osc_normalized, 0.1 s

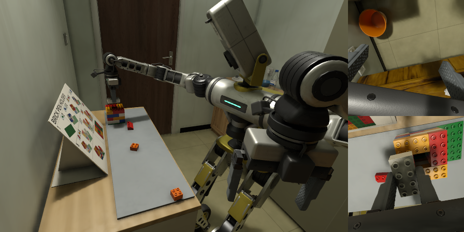R 370 -565 957, 0 0 -100, -19 -98 0, 30. L 399 300 1075, 0 0 -100, -75 66 0, 110. Base. Camera 677 380 1331, -55 -71 -43, -81 59 6

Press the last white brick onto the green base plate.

[-0.035, -0.133, -0.026, -0.001, 0.005, -0.007, 1.00, 0.000, 0.000, 0.000, 0.000, 0.000, 0.000, -1.00, 0.000, 0.000, 0.000]
